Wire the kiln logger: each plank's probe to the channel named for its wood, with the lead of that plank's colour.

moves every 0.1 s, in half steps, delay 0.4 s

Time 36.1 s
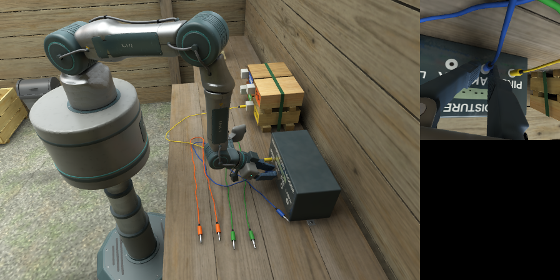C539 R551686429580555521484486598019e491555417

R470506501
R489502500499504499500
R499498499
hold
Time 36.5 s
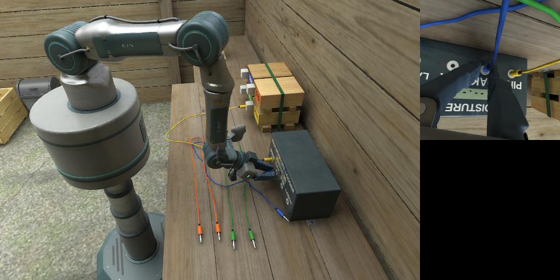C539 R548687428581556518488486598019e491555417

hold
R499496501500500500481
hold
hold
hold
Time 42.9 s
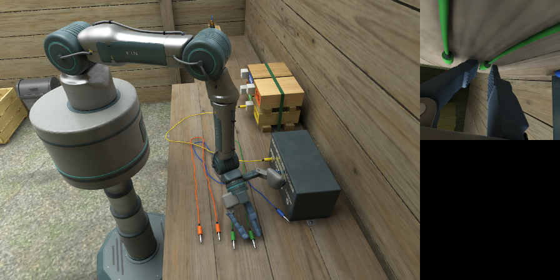C539 R527696367534555424594486532023e493566420

R497474503
R497456503
R497448503
R499464501
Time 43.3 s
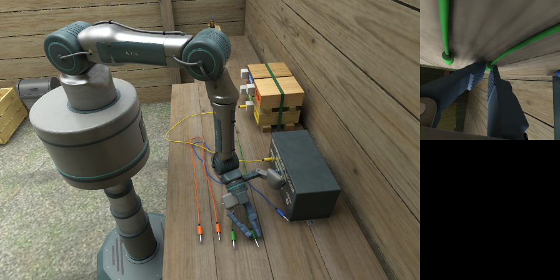C539 R527696367534555424594486532011e493566419

hold
R497496500497500500500
hold
hold
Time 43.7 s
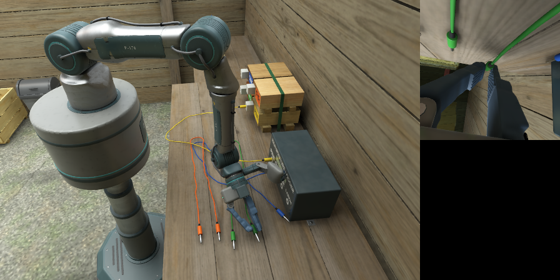C539 R527688367535555424593486533011e493559420

R498494535500492500500
R499490571500486500500
R500488598500480500500
R499488606500478500500
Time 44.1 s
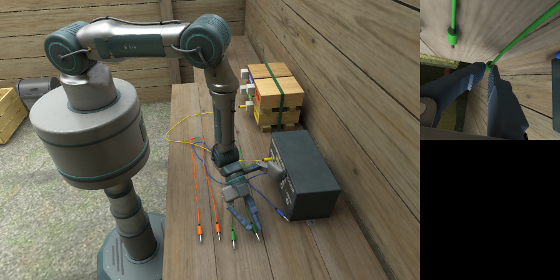C539 R527687367535554424594486533011e493558420

R498488610500478500500
R498488610500478500500
R498488610500478500500
R498488610501478499500
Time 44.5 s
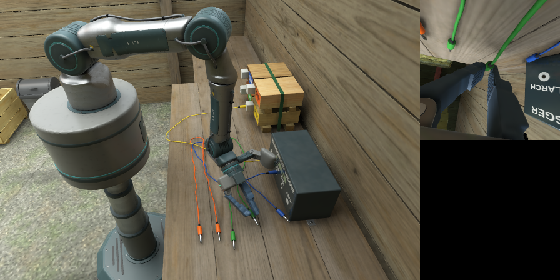C539 R527686382543555428589487543011e495556428

R498488613501476499500
R498486613500476500500
R498488610500478500500
R498488610500478500500
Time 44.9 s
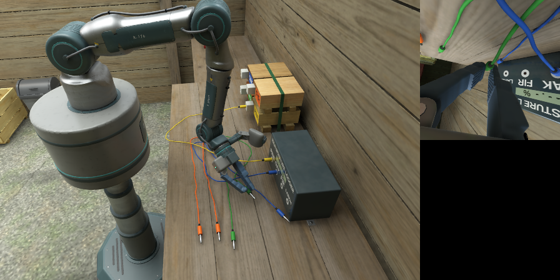C539 R527684406554555436581486557011e497554445

R498488610500476500500
R496486612501476501500
R498488613501476501500
R498488613500478500500
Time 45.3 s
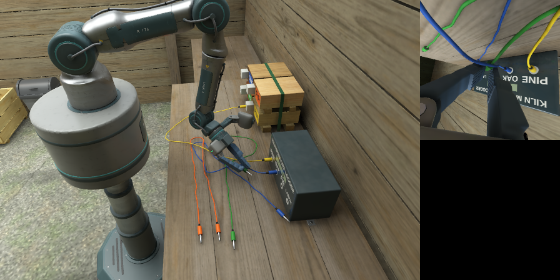C539 R527682430564555446570486570011e496552464

R498488610500478500500
R498488610503476500500
R498488610503476500500
R496488612500476500500
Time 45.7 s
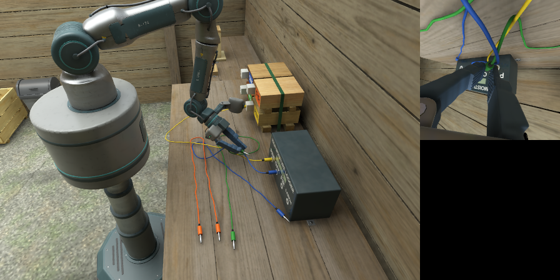C539 R526679454572555458557487581011e491550483

R496488612500478500500
R498488610501478501500
R497486609501476501500
R497486609503476500500
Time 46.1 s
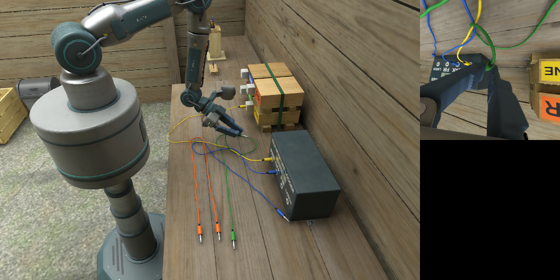C539 R525677478578555471543486589011e483547499

R497488609501476499500
R497488609500476500500
R498486610501476501500
R497486609501478501500
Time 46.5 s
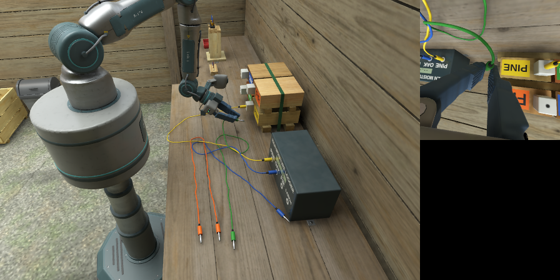C539 R525675503582555484527487595011e474544512

R497486609501478501500
R495486610503476500500
R495488605503476500500
R495488596500478500500
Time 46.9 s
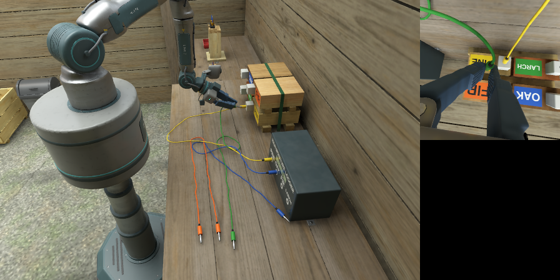C539 R524673527583555499511486598011e465542521

R497488581500482500500
R497490564501486501500
R497494534
R498496510
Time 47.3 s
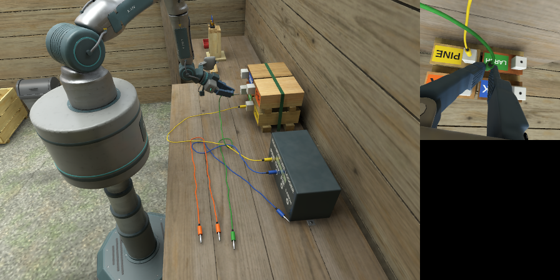C539 R523671550582556512495486599011e458541527

R499496499501498499500
hold
hold
hold
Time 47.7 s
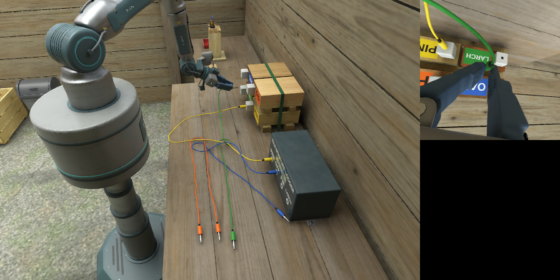C539 R522670562581556519487486598011e455541529

hold
R499498496
R499498493
hold
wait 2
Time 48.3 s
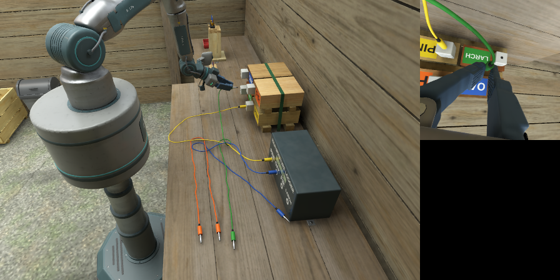C539 R522670562581556520486486598011e455541529

R504518527
R509542553
R510554565499500501500
R510548560
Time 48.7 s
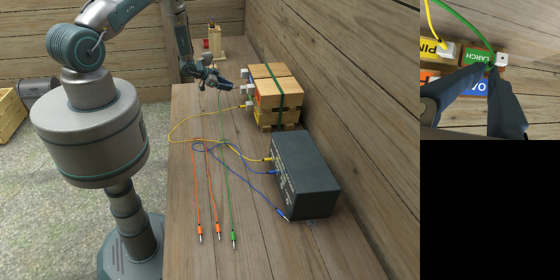C539 R522670561581556520486486598011e455542529

R515526536
R520506512
R524496499
R524496499
